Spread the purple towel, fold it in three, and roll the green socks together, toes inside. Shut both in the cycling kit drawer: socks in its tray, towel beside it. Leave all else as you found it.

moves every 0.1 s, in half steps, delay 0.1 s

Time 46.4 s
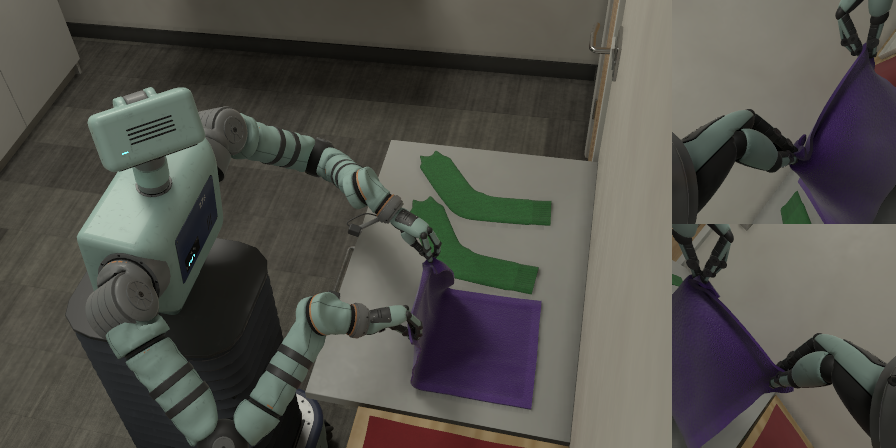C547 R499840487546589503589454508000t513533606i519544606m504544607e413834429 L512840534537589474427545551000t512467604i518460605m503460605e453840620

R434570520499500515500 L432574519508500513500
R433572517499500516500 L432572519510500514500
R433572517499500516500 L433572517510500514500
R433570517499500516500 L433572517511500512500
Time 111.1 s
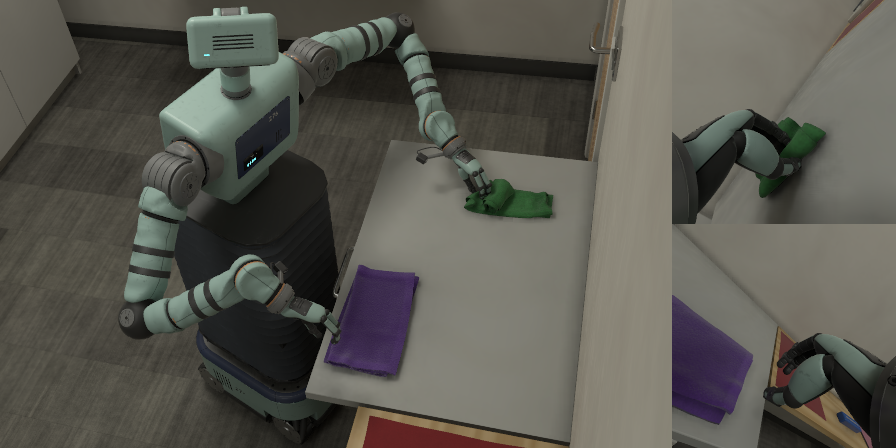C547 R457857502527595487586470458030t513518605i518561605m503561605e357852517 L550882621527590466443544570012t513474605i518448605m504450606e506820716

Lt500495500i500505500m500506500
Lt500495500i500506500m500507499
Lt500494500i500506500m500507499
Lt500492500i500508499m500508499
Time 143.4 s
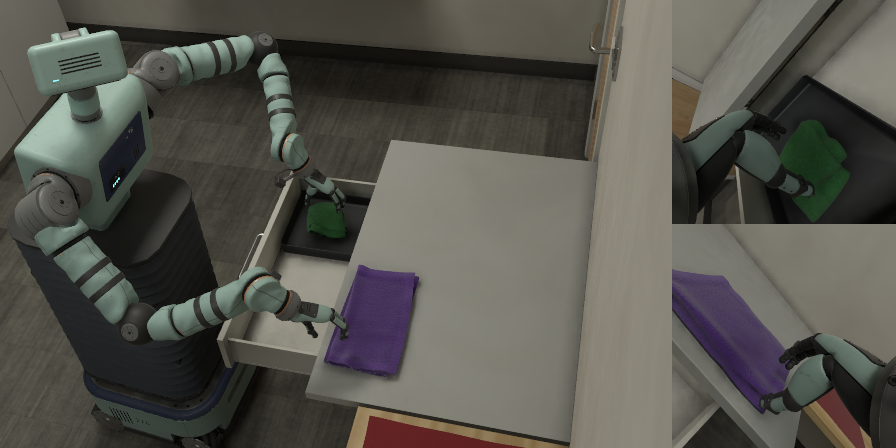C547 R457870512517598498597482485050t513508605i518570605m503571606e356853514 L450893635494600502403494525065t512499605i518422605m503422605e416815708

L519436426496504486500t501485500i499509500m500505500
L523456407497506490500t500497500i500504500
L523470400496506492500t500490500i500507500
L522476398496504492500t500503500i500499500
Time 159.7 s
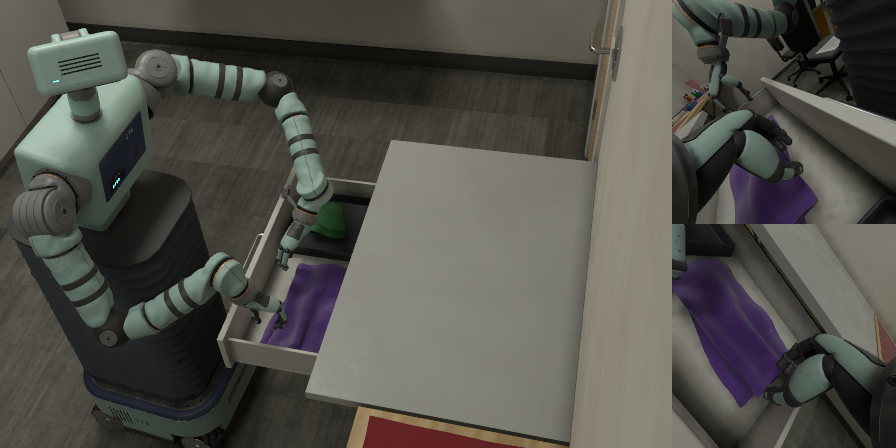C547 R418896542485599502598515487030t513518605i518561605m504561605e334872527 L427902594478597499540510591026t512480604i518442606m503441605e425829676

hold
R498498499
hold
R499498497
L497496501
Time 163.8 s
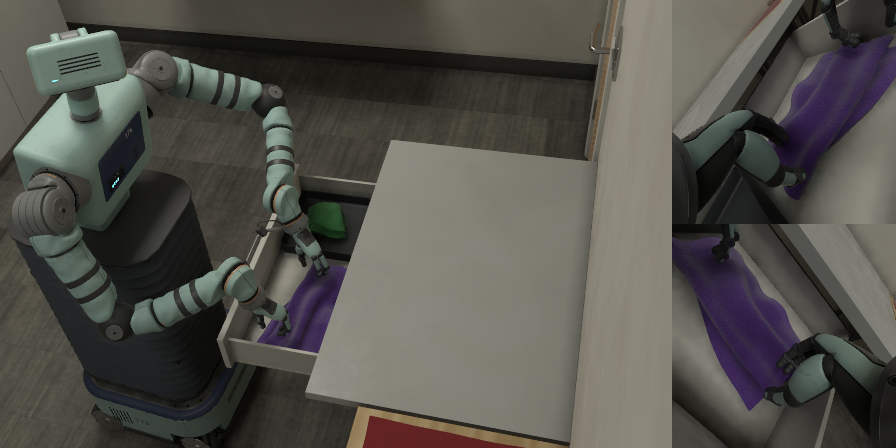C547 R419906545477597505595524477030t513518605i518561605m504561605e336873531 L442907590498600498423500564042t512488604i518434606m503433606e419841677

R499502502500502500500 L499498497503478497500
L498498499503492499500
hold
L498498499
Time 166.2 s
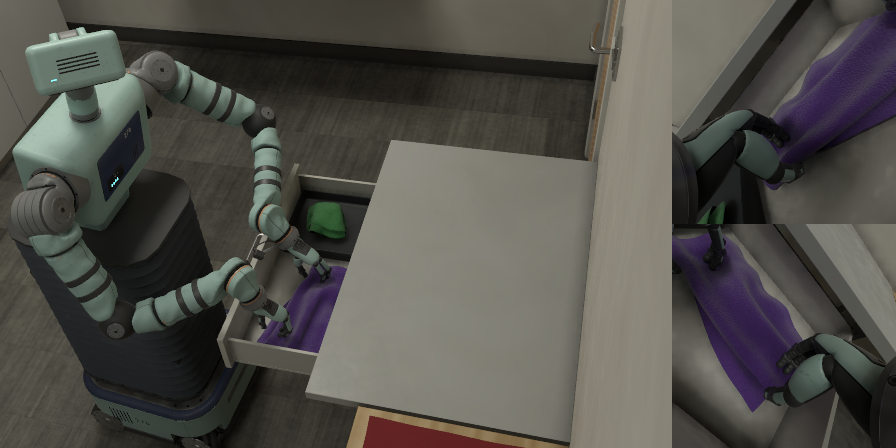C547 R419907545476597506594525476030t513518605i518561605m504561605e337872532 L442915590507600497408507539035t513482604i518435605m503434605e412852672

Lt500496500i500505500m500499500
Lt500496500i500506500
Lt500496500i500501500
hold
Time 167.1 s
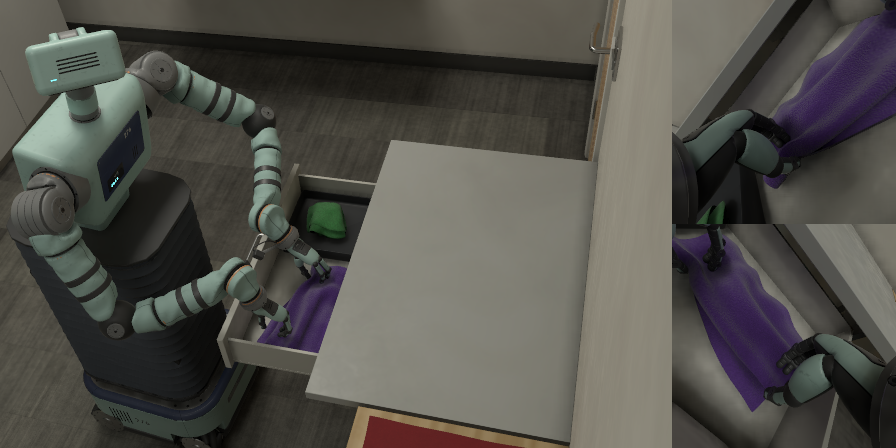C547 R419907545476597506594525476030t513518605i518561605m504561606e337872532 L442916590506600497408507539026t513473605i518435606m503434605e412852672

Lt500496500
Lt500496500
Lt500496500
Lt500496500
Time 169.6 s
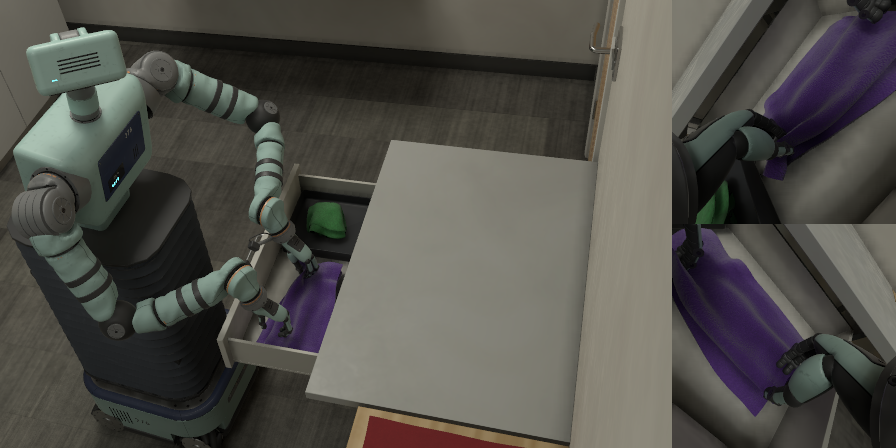C547 R419907545476597506594525476030t513518605i518561605m504561606e337873532 L433913593485599506409484538002t514455603i518440605m504441604e415849673

L496506501t502487493i499514497m500504499
Lt500512501i500502499m500497500
Lt500526502i500493500m500492501
Lt500531501i500491500m500491501
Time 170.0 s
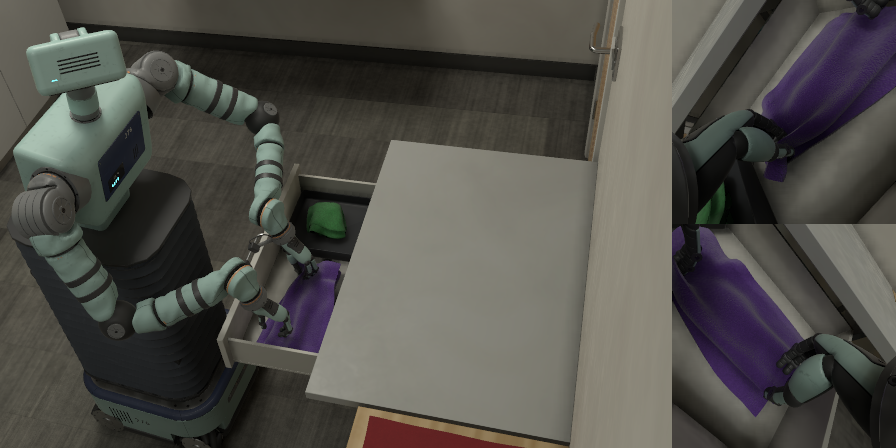C547 R419907545476597506594525476030t513518605i518561605m504561606e337873532 L433914593484599507409483538005t513458604i517441605m504441604e414849672

Lt499527499i500491501m500491501
Lt499514499i500493501
Lt499505499m500495500
L498496499501500503500m500496501
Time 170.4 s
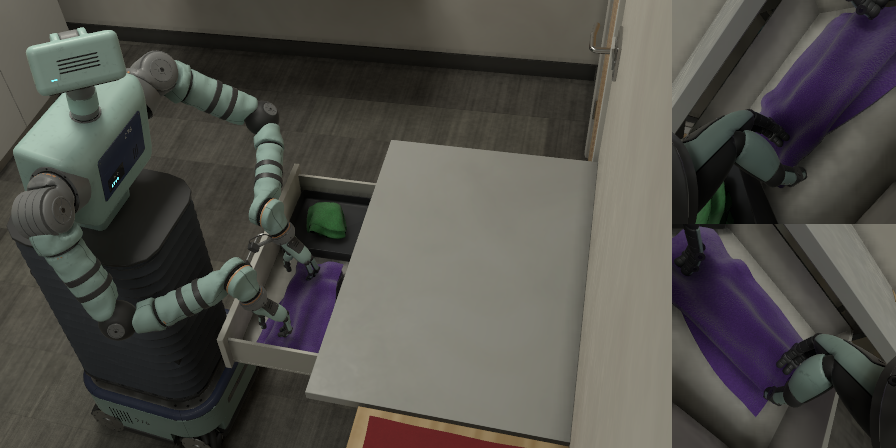C547 R419907545476597506594525476030t513518605i518561605m504561606e337873532 L433914593484599507409483538044t513489604i517432606m504432605e414849672

L493486502
L488474504t500499501m499499501
L486460504i501500499
R497496501 L489450502i500502499m500503499
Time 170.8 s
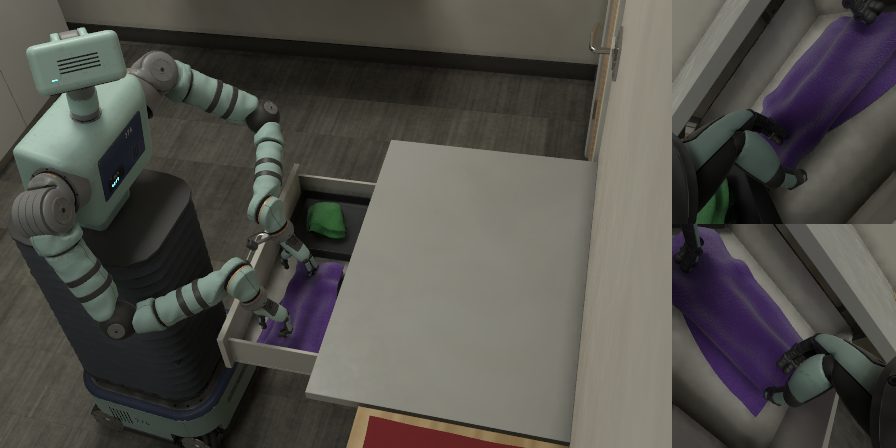C547 R419907545476597506594525476030t513518605i518561605m504561606e337873532 L431911594483598507409482538048t512490604i517429606m503429606e415849673

L493450502499500497500i500503500
L496456501499500496500e513482505
L497474501m500501500
L498490499
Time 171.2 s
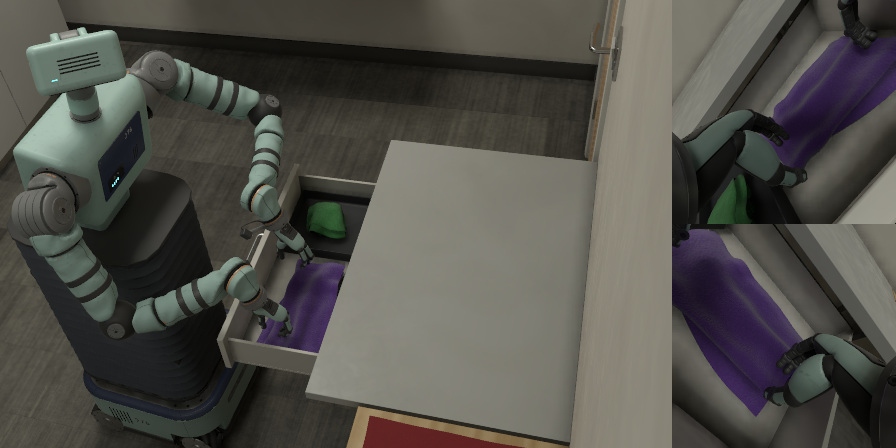C547 R419907545476597506594525476030t513518605i518561605m504561606e337873532 L430901594486599506409484538044t512489605i518432606m503432605e417845675

hold
hold
R496502501503502492500t500498500i500501500m500502500 L501510503491498495500t500503499i500497499m500497500
R494508498503504484500t500494500i500506500m500506500e472502484 L506524502482496492500t500508499i500492499m500492500
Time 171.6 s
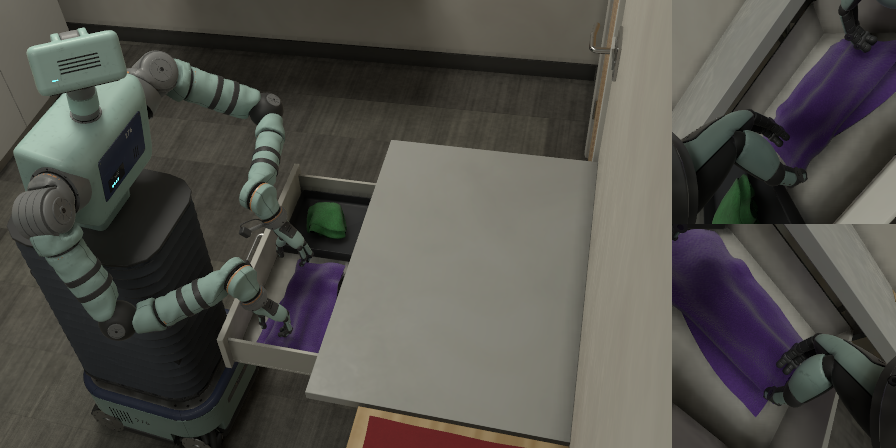C547 R419907545476597506594525476030t513518605i518561605m504561606e337873532 L430900594485599507409484538044t512489605i518432606m503432605e417845675

R492512497506506477500e460506480 L506536502474494489500i500493500
R490514499507508473500e452508486 L507544504472494488500
R490518499506508477500 L505542504476496490500
R494522498503504484500 L503538503482496492500
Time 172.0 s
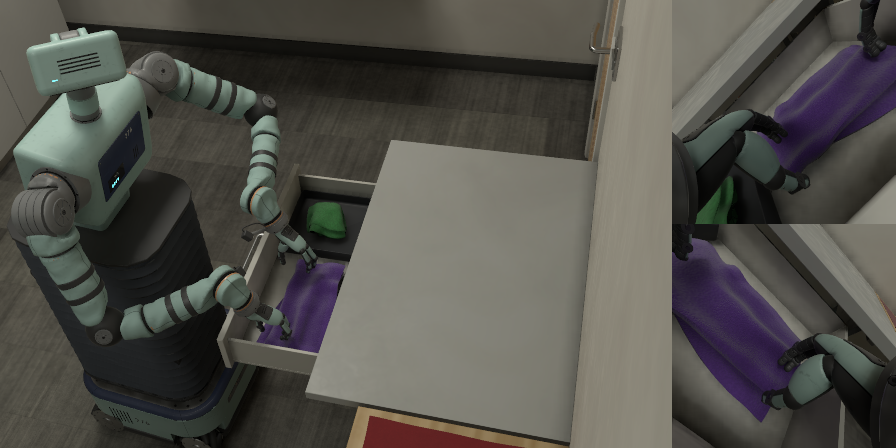C547 R419910545492599511595510472040t513513605i518566605m504566606e328874529 L432908594492599489407497536059t512496604i518425605m503425605e412850681

R496526499503502492500 L499534502489498496500
R498524499501500496500 L500528500
R498514499 L500514500
R497508501 L497506501
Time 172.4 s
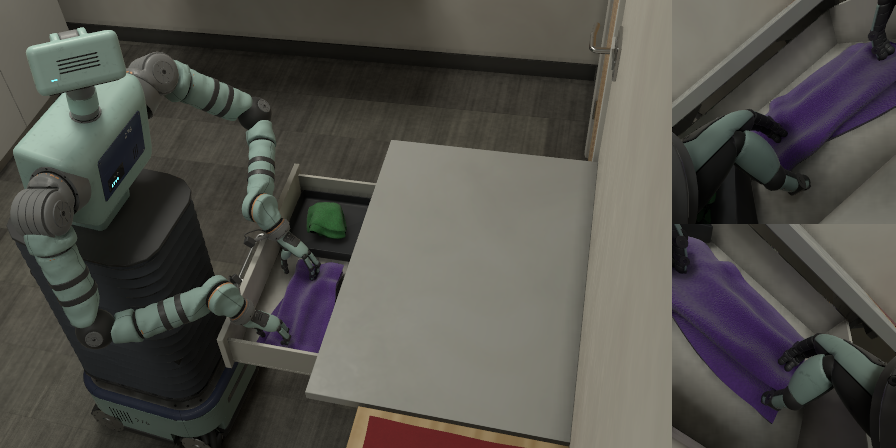C547 R418915545501599512595503470041t512512605i518566605m504566605e324875528 L433916594496598480406504535059t512497604i518425605m503425604e408854683

Lm500500501
hold
Rt500505500i500497500m500498501 Lt500495500i500503500m500503501
R500508500500500500500t500507500i500495500m500496501 L498506499t500493500i500505500m500505501
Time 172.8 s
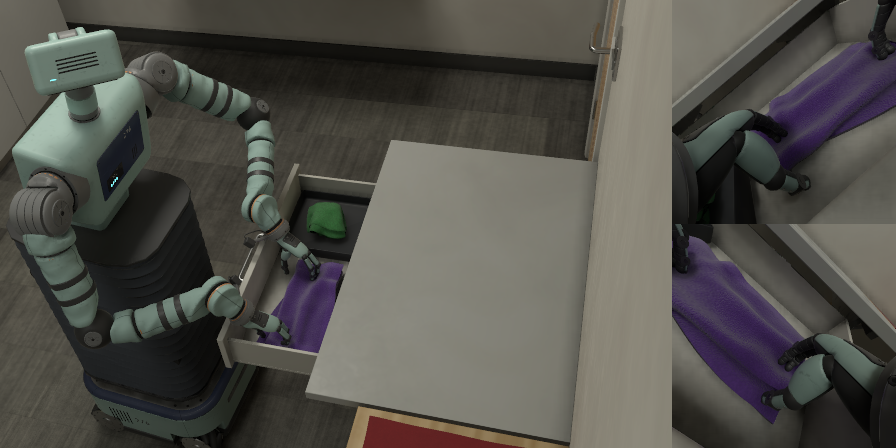C547 R418915545502599512596502471041t512512605i518566605m504566604e323875528 L433916594497598480406505535060t512497604i518425605m504424604e407854683

R503508499499500497500t500507500 L498506499500500500500i500505500m500505501
R503508499499500496500t500506500i500495500m500496501 L496506501t500494500i500505500m500505501
R503508499499500497500t500505500i500495500m500496501 L496506501500500500500t500495500i500505500m500505501
R504508499500500500500t500505500i500495500m500497501 Li500505500m500500501
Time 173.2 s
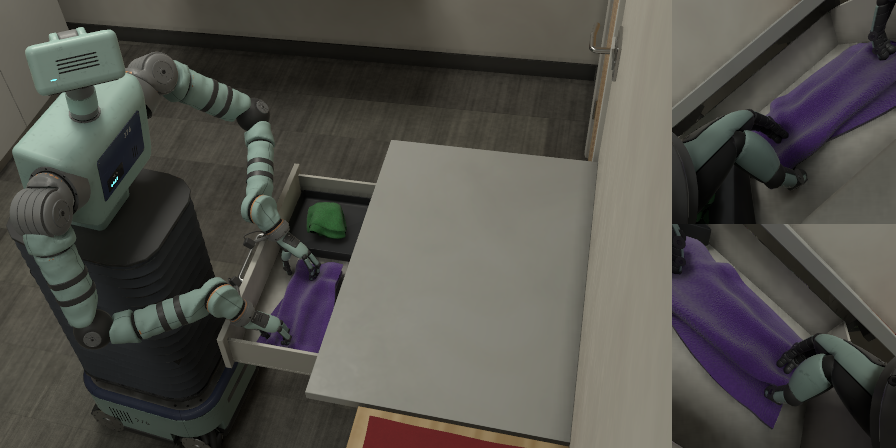C547 R420916544506599511596498471028t513520605i518561605m504561604e323875528 L433916594499598479406507535049t512489604i518429605m504426604e407855683

R506506500t500505500i500495500m500497501 Lt500496501i500505500
R507506498t500505499i500495500m500497501 Li500505500
R507506498t500506499i500495500m500498501 Lt500497500i500505500
R507506498i500496500m500498502 Lt500496500i500505500
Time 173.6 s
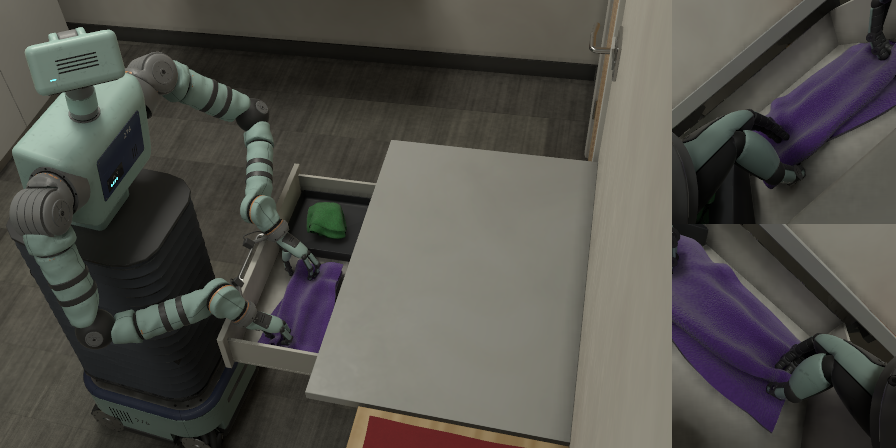C547 R421916544506599511595497470017t513525605i518554605m504554603e324875528 L433916594500598479406507534043t513485605i518432605m504426604e407855683

R509506499t500505500i500496500m500499502 Lt500496500i500505500
R509506499t499500500i500496500m500498502 Lt500496500i500505500
R509506499t499498500i500497501m500499502 Lt500496500i500505500
R509506499i500497500m500499502 Lt500496500i500506500
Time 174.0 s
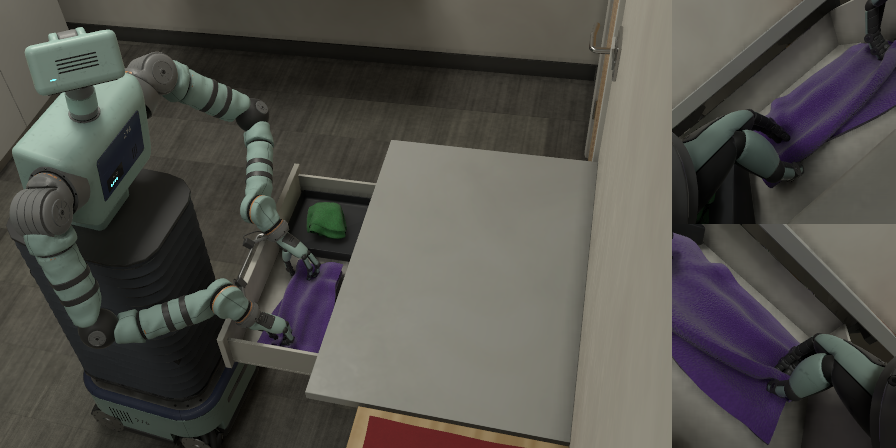C547 R423916543506599511595497470009t513526605i518548605m504548603e326874528 L433916594500598479406507534038t513480605i518435606m504426604e407855683

R507506498i500497500m500499502 Lt500496500
R505506498i500497500m500499502 Lt500496500i500507500
Ri500498501m500499502 Lt500496500i500502499
Ri500498500m500499502
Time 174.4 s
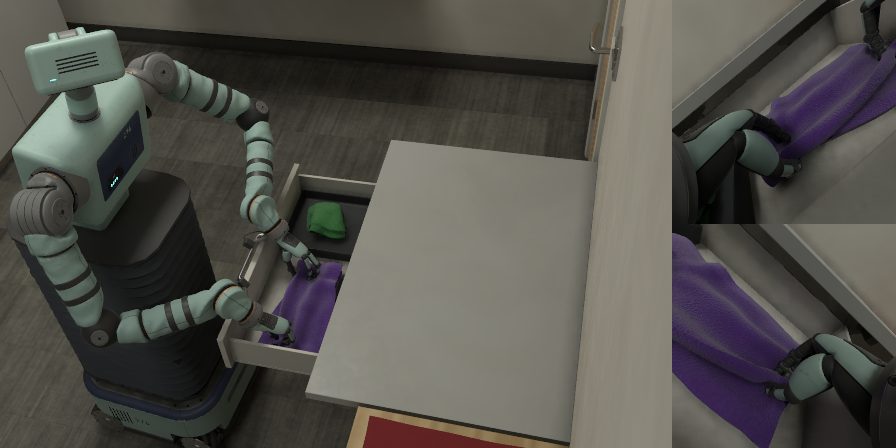C547 R425916543506599511596498470008t513522605i518542604m504543603e328874528 L433916594500598479406507534032t513476605i518436606m504426604e407855683

Ri500497500m500499502 Lt500496500
Rm500498502 Lt500496500i500501500
Ri500497499m499503501 Lt500496500i499500500
Rt501518496i499495498m500499500 Lt500496500
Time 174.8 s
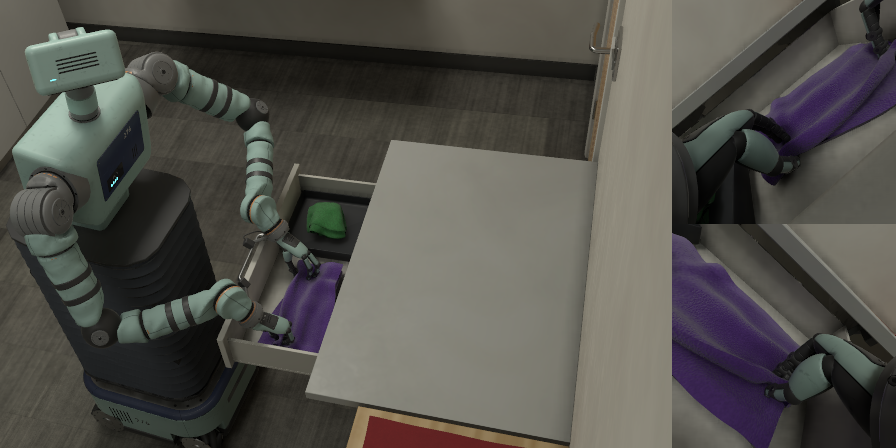C547 R425916543506599511596498470007t513521605i518540605m504540604e328874528 L433916594500598479406507534029t513472605i518435605m504426604e407855683

R497506501t502530490i498488494m500495498 Lt499496500
R497498501499500502500t504538483i498481489m501492496 L501498498505500504500t499496500
R499490502497500503500 L505488498509500505500t500495500
R501480503494500504500i497481489m500491495 L510476495511500504500t500495500
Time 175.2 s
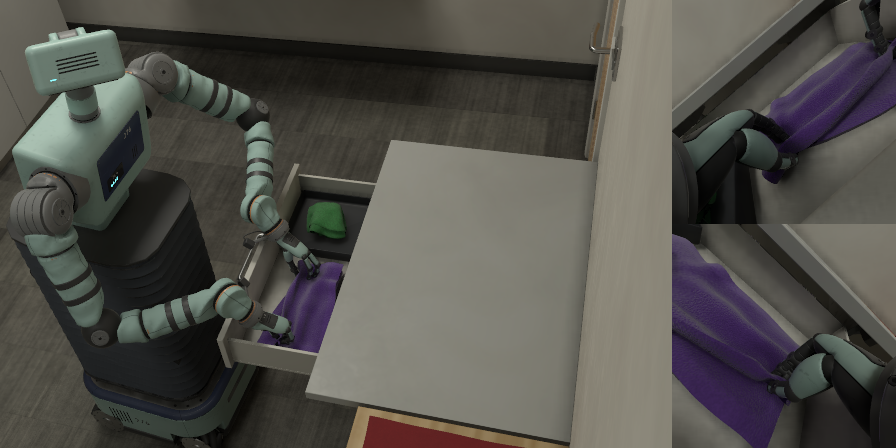C547 R425915543505599510596498471001t513526605i518539605m506541604e328874528 L433915594499598481406506534024t513467605i517435605m504426605e407855683

R503470503494500504500 L513468492512500502500t500494499i501500500e524478479
R501468503495500502500 L511466493512500502500t500494499
R499474502497500503500t505534484i497480489 L508472496509500503500t501488495i500508499m500505500
R499484502m502491496 L503484497t503479489i499516497m500509499
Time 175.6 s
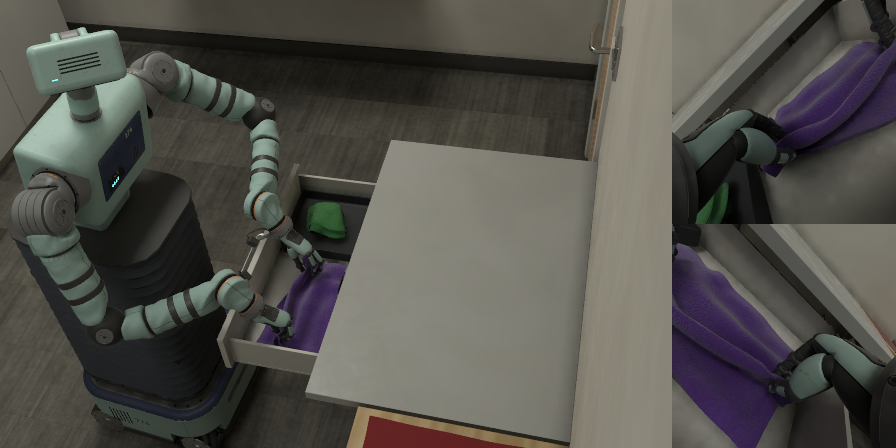C547 R425909543502600506596500471000t512527605i518540605m502540604e330874529 L436909592497599490406501535015t513459604i518437605m504427605e412851679

Rt505534483i497479488 Lt504473483i499521494m500512498
Rt505535483m502489495 Lt503475486i499519494m500510498
R497498501498500499500t504535483 Li500520494
Lt504476486i500520494m500505499
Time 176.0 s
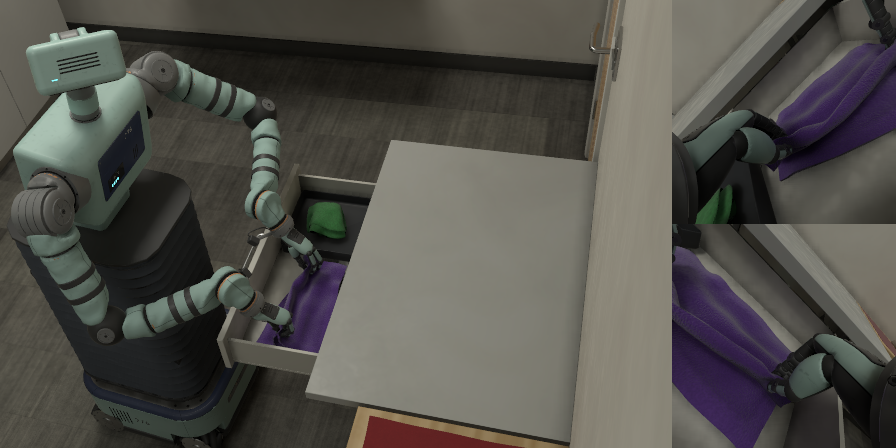C547 R426909543502600506596500471000t513527605i518539605m504540605e331873530 L437909592497599490406500535004t513454602i517439605m504436604e412850678

hold
Lt504475485i499523493m500507498
R500496500 L500494500501500498500
R504482499496502499500t505536483 L508476496504502493500
R510468497494504498500 L518458489506504487500
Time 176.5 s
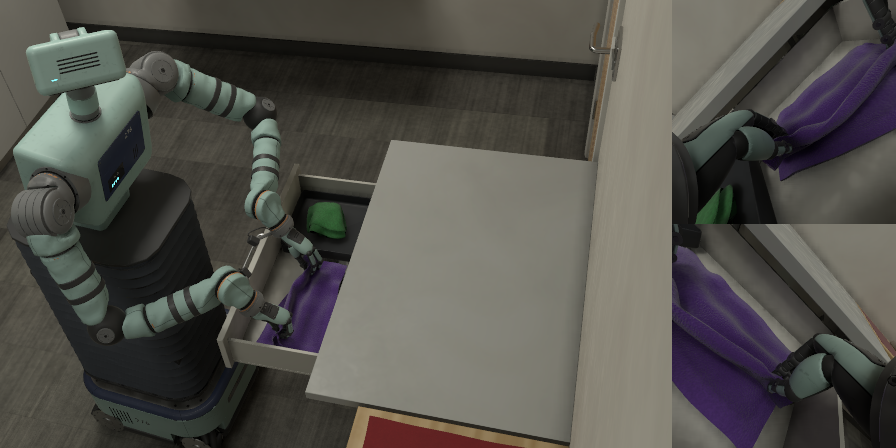C547 R426909543502600505596500471000t512527605i518539605m503539605e330874530 L437908592497600491406501535003t514452602i519438605m504436604e412850678

R514460496493504496500 L523452487505506485500
R516460495491504495500 L529450484504508482500
R517466493493506496500t505536482m502489494 L535458484501508479500
R519472494495506496500i496479487e524494498 L540466482494506479500e516482491
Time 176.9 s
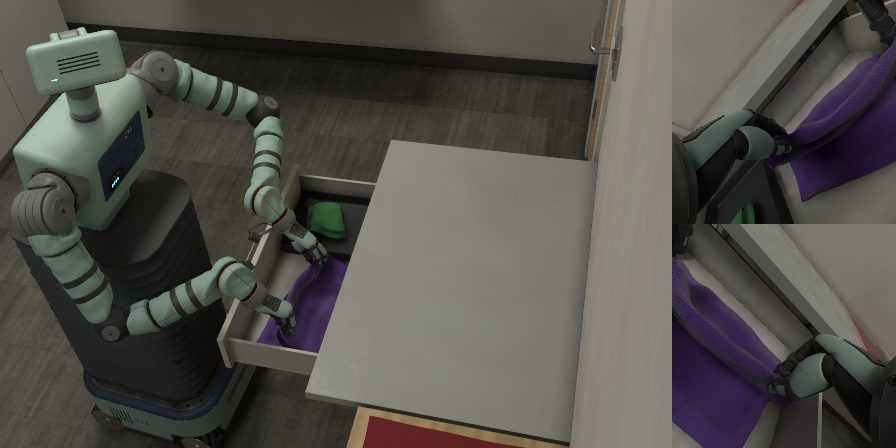C547 R429901542505600500595496468000t512527605i518540605m502540605e334873531 L443899589508600494408509539003t514452602i519438606m504436604e415847675

R521476494497506497500 L542474483493506478500e513484492
R522480493498506495500 L541478480491506478500e507490492
R518482491498506495500 L538480481490504480500e505494491
R515484494499504496500 L532484486491504482500
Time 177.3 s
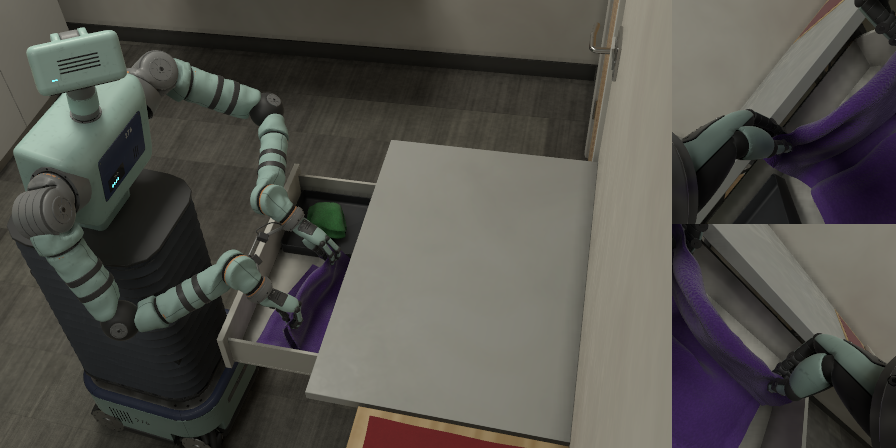C547 R434896541507600497593492464000t513527605i518540605m504540605e339872531 L453893585523597489413526542002t514451602i519437606m504436604e418844674

R508490496 L518490491
hold
R497496501
R497496501 L497498501
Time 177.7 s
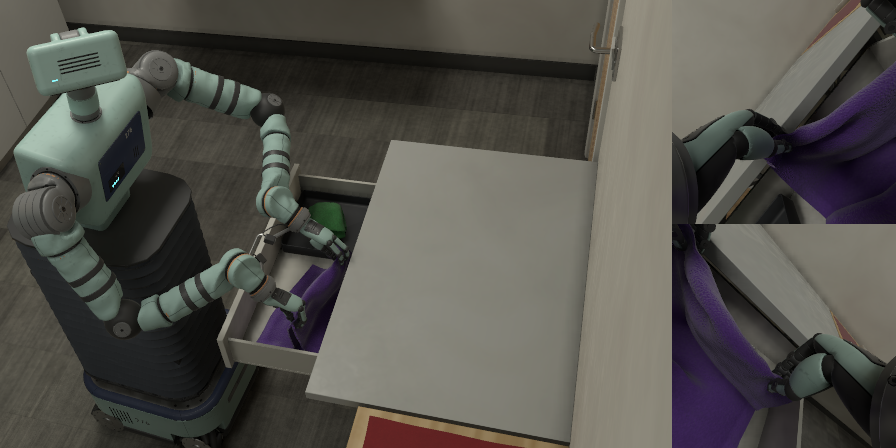C547 R436895540509600497592490462000t513527605i518540605m504540605e340871531 L458891582530594485416534543002t514451602i519437606m504436604e418843673

hold
hold
hold
hold
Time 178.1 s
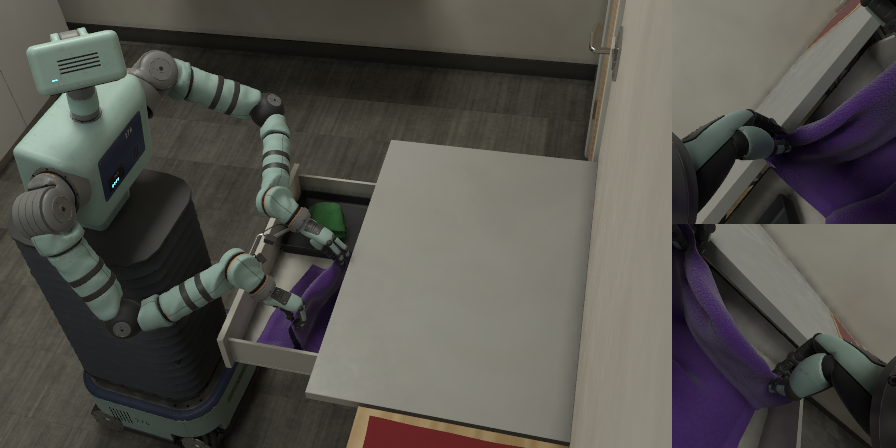C547 R436894540509600497592490462000t513527605i518540605m504540605e340871531 L458891583530594485416534543002t514451602i519437606m504436604e418844673

hold
hold
R495472502498496499500 L485482506
R490446505499494497500 L473464510501498503500
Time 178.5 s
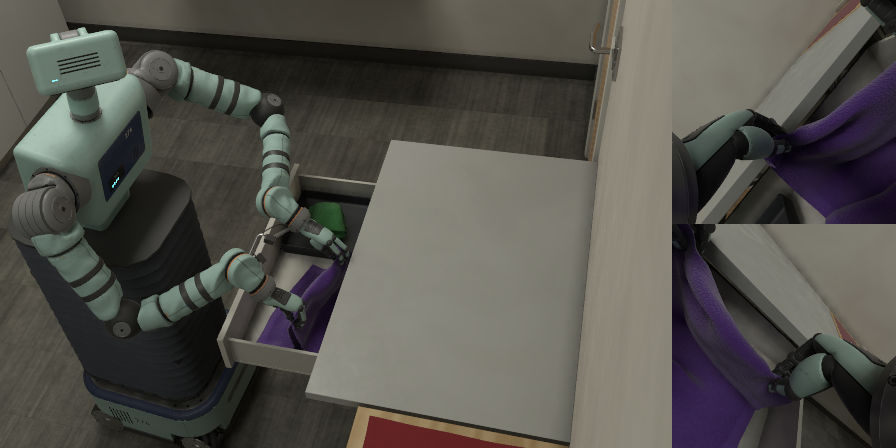C547 R436894540509600496592490463000t513527605i518540605m504540605e340871531 L457891583530594485416534543002t514451602i519437606m504436604e418843674

R485430507499492496500 L464454513502494507500
R482420509499490496500 L459450516504494508500
R483418507499488497500 L456448517504494506500e504492506
R483420507499488497500e518490496 L457448515504494506500
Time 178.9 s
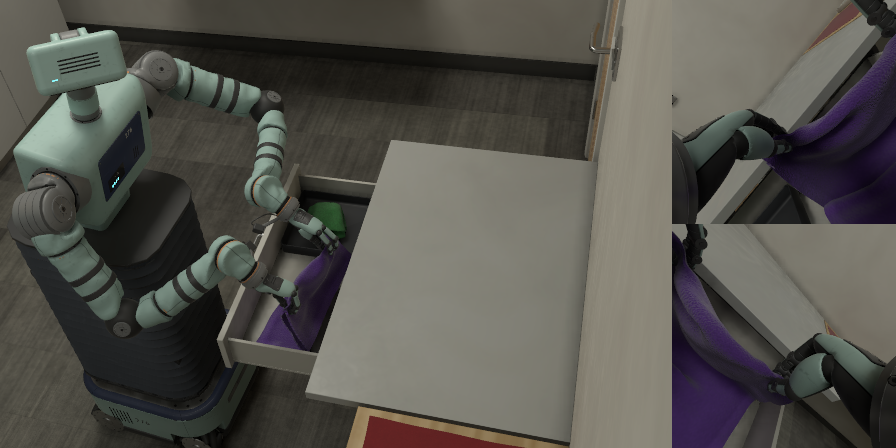C547 R433878541512599496594487469000t513527605i518540605m504540605e342871532 L449881586527596488413529540002t514451602i519437606m504436604e418843676

R480424508499490497500e520484479 L457450515504496508500
R475430511499492497500e521486482 L457452515504496508500
R473434512498494499500e520492503 L459456514502494505500
R473440510500496500500e523490501 L459456514502494505500
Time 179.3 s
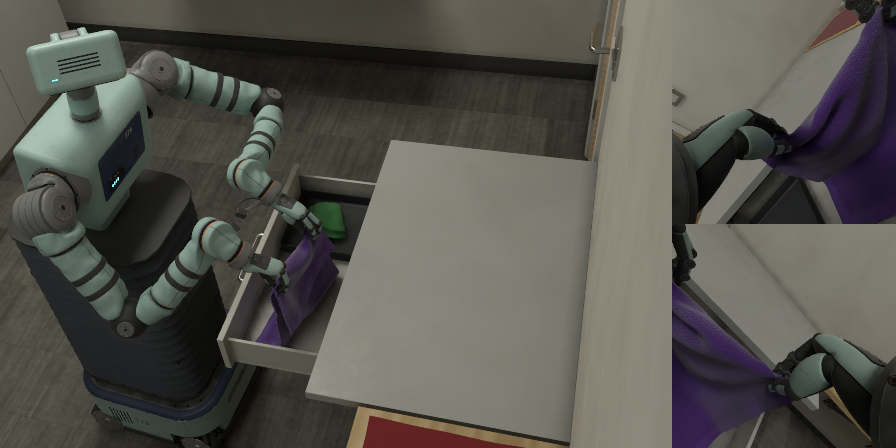C547 R429864543515599496596485476000t513527605i518540605m504540605e345869530 L441872589522597490411524538002t514451602i519437606m504436604e418843676

R473442512500496500500e523486493 L459456516502496505500
R468444512500494500500e524484491 L459458516504496506500
R468442512500494500500e527482496 L458458513504496508500
R471444511e529482501 L458460513502496505500
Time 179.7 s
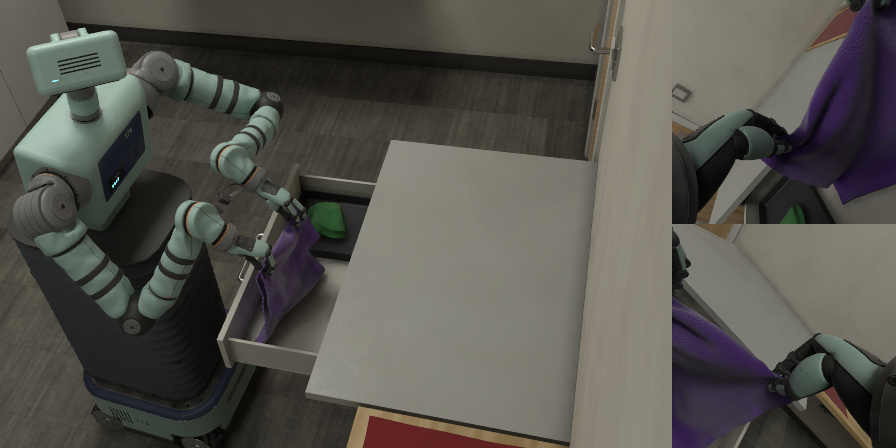C547 R423852545515599497597484480000t513527605i519540605m504540605e349866529 L432863592519598493408520535003t514452602i519437606m504436604e418845674

R473448512501496503500e531480502 L460462512502496505500
R475454511e528480499 L466466512502496505500e502500475
R485472506500498500500 L480478508e508490488
R493488502 Le506494496
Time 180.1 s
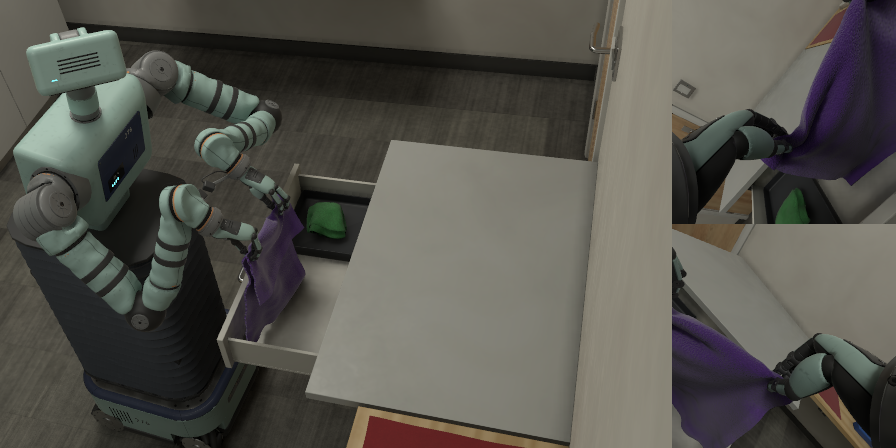C547 R417841548515599498597485482000t513527605i519540605m504540605e356862530 L424855595515599494407516532003t514452602i519438606m504436604e417847669

hold
hold
hold
R497496501
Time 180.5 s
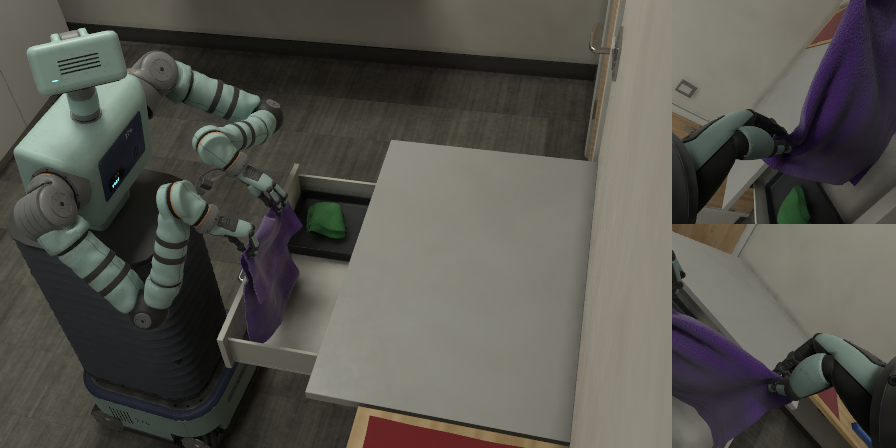C547 R417840548515599498597485483000t513527605i519540605m504540605e356862530 L423855595514599495407515532003t514452602i519438606m504436604e417846669

hold
hold
hold
hold
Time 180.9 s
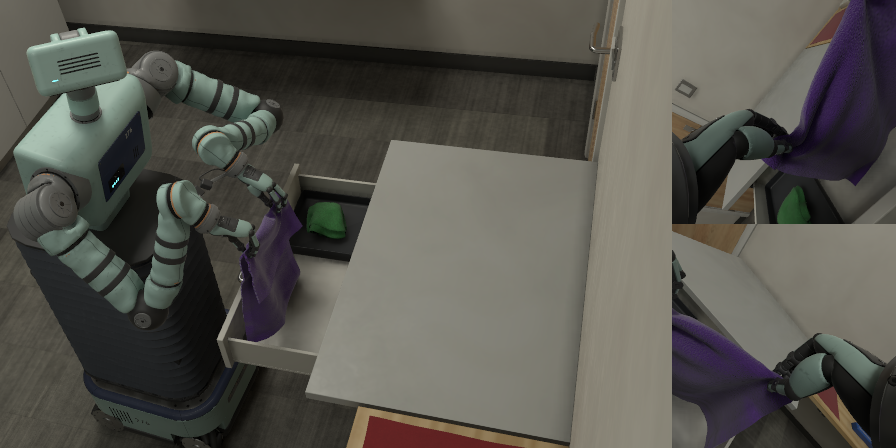C547 R417840548515599498597485483000t513527605i519540605m504540605e356862530 L423855595514599495407515532003t514452602i519438606m504436604e417846669

hold
hold
hold
hold
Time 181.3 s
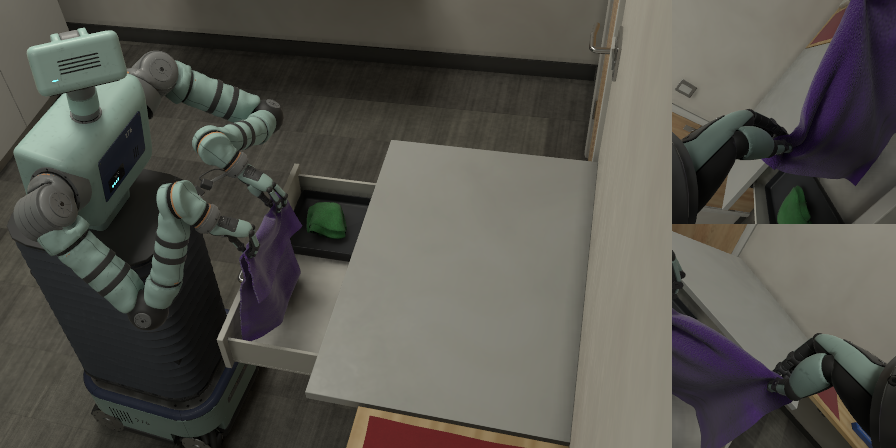C547 R417840548515599498597485483000t513527605i519540605m504540605e356862530 L423855595514599495407515532003t514452602i519438606m504436604e417846669

hold
hold
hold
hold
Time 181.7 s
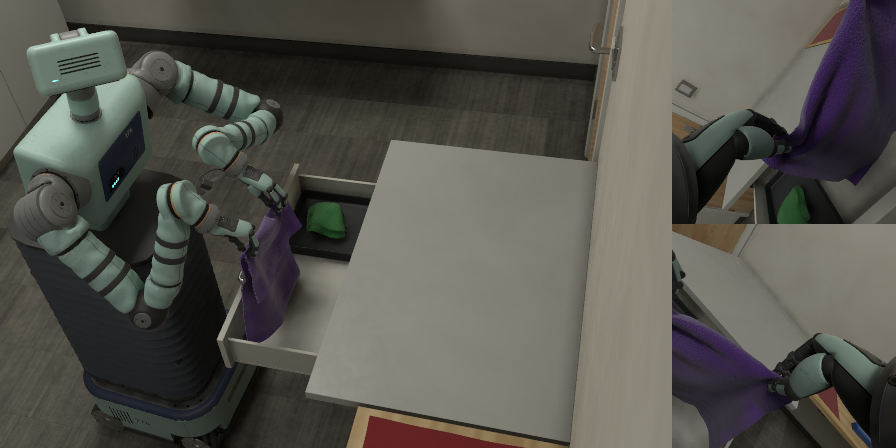C547 R417840548515599498597485483000t513527605i519540605m504540605e356862530 L423855595514599495407515532003t514452602i519438606m504436604e417846669

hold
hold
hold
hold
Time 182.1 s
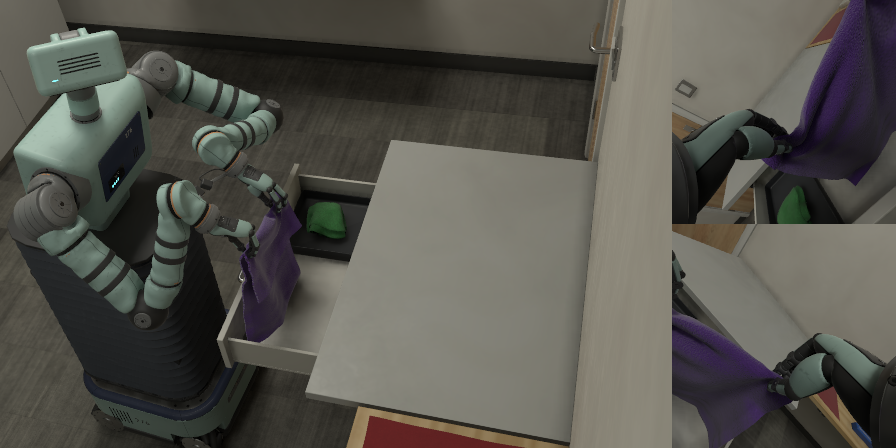C547 R417840548515599498597485483000t513527605i519540605m504540605e356862530 L423855595514599495407515532003t514452602i519438606m504436604e417846669

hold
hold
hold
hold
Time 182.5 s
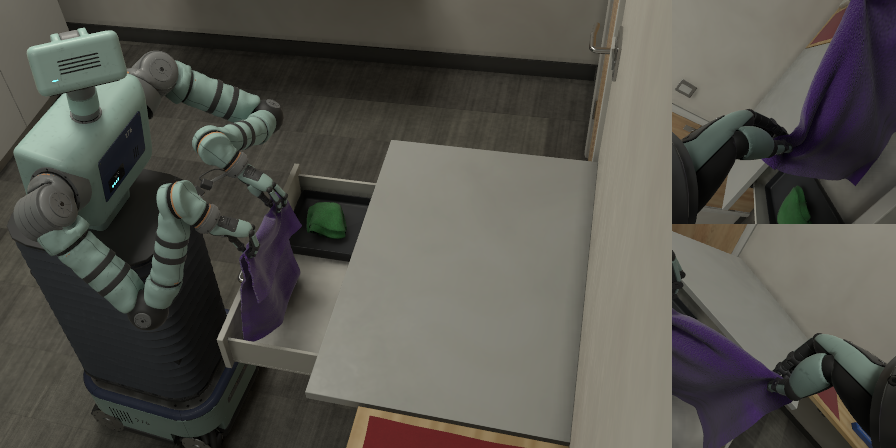C547 R417840548515599498597485483000t513527605i519540605m504540605e356862530 L423855595514599495407515532003t514452602i519438606m504436604e417846669

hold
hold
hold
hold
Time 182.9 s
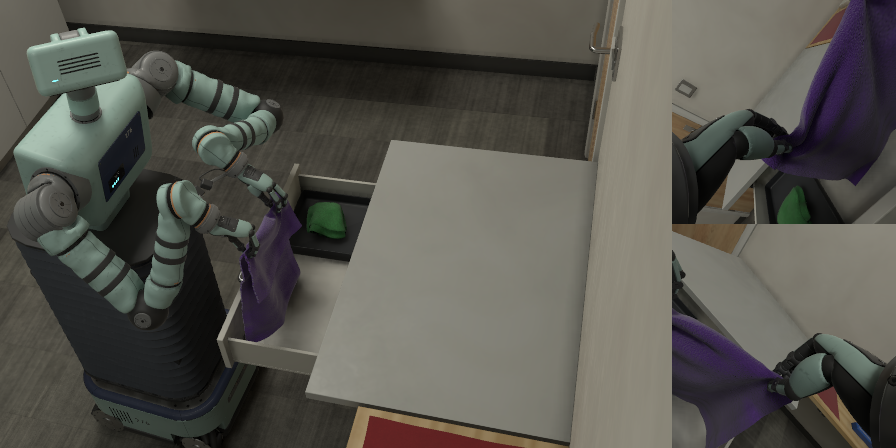C547 R417840548515599498597485483000t513527605i519540605m504540605e356862530 L423855595514599495407515532003t514452602i519438606m504436604e417846669

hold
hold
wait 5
R496504499 L496490501e507488498
R494512498 L497484503e515476501
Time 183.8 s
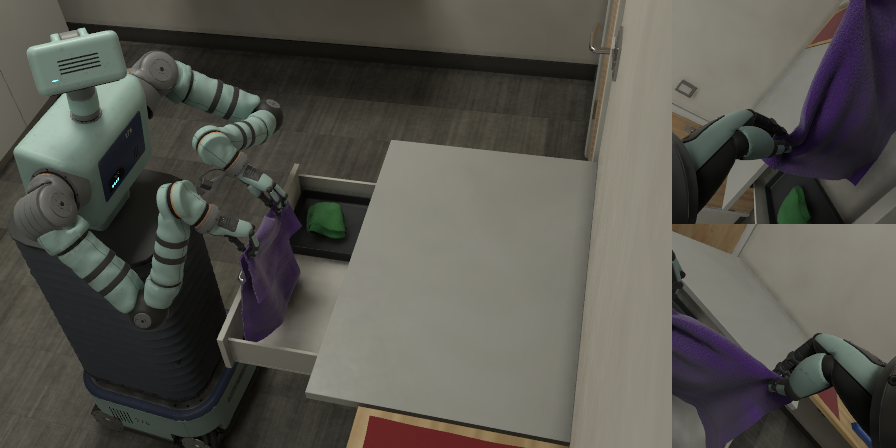C547 R417840548515599498597485483000t513527605i519540605m504540605e356862530 L423855595514599495407515532003t514452602i519438606m504436604e417846669

R497516497 L499484502e516474503
R501516496 L504490501e511480504
R510516495 L511500498
R521518494 L518512496
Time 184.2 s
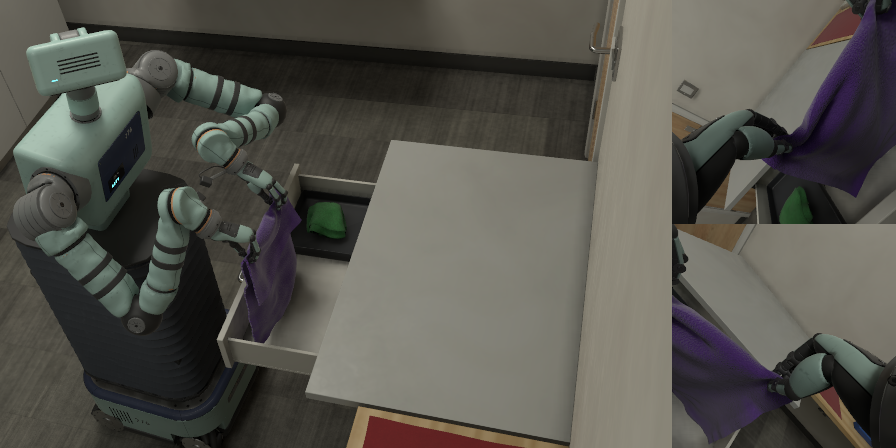C547 R417844547515599498597485483000t513527605i519540605m504540605e353863527 L424852596515599495407515532003t514452602i519438606m504436604e420841670

R527522495 L525520494
R530526493499500497500 L530528493499500497500
R530534491499500496500 L532536492498500495500
R533540490499500496500 L535542491498500493500e488512517
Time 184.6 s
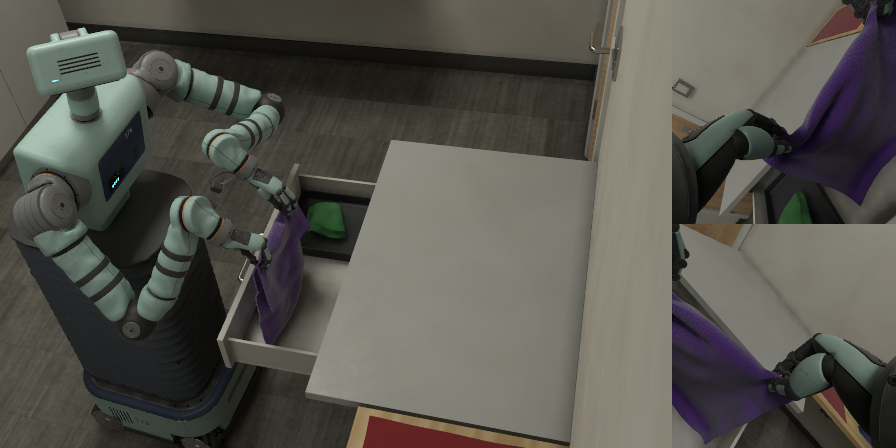C547 R423850546515599497597485483000t513527605i519540605m504540605e351862523 L429858594515599495407516532003t514452602i519438606m504436604e419843672

R535542491499498496500 L535544491498500493500
R535544491500498494500 L534544493498500493500
R537544491500500494500 L536544493496500492500
R537544491500500494500 L537544491496500492500
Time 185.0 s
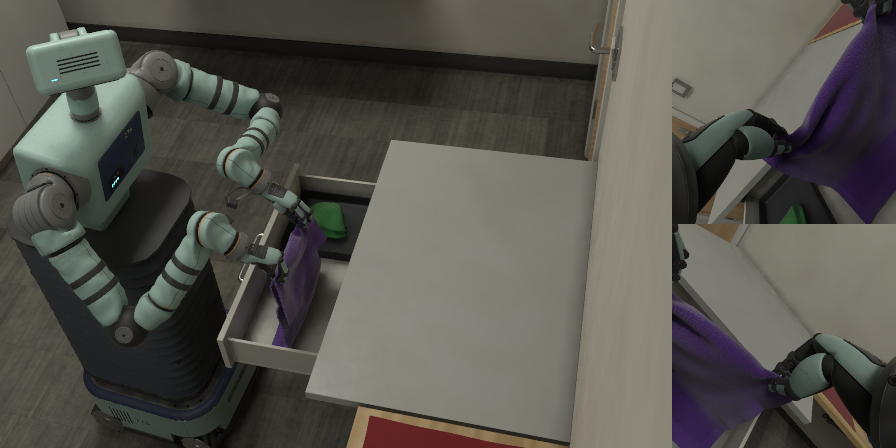C547 R431860543518598497597482484000t513527605i519540605m504540605e347862519 L438868592519598494407520532003t514452602i519438606m504436604e417845675

R535542491 L537544491498500495500
R535542491499500496500 L535544491498500495500
R537542491500500494500 L535544491496500492500e503496497
R535544491500500494500 L535544491496500492500e504496493
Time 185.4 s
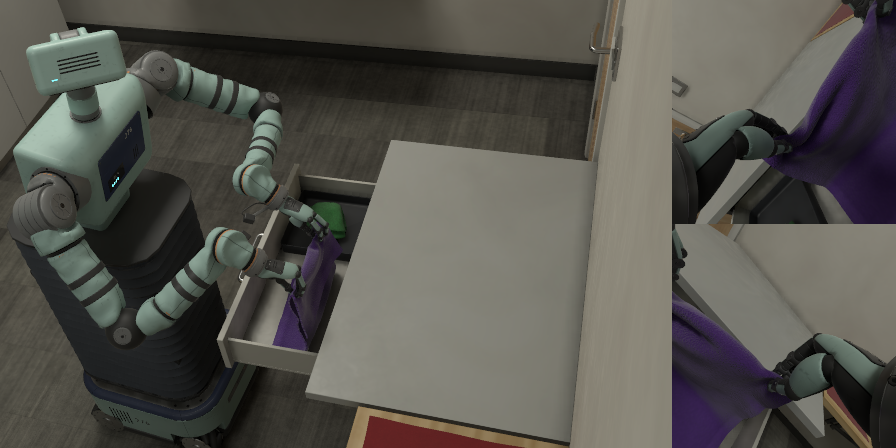C547 R440870541521598496596479484000t513527605i519540605m504540606e347862518 L447878590524597492408525531002t514452602i519437606m504436604e417845676

R532540492499500496500 L532540492498500493500
R530536493499500496500 L530538493498500495500
R523530495500500494500 L525534494498500495500
R518524496500500494500 L518526496498500495500
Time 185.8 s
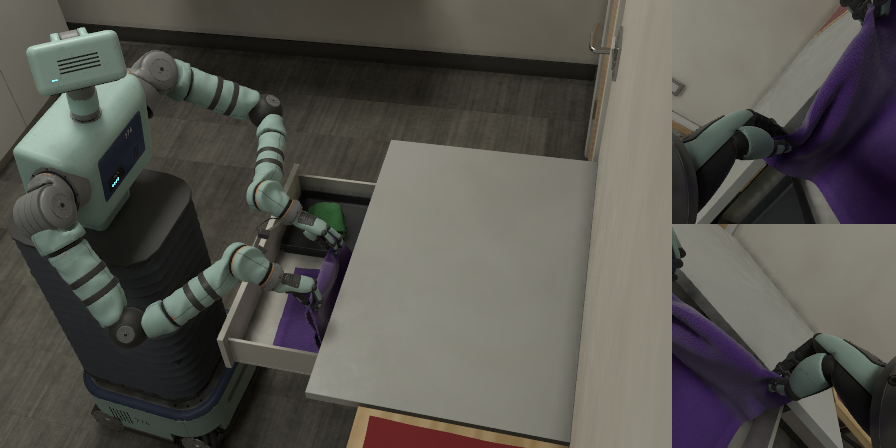C547 R449881539525597496595475484000t513527605i519540605m504540606e348861518 L455890588529595491410530531002t514451602i519437606m504436604e417846673

R510514497499500496500 L509514499
hold
hold
hold
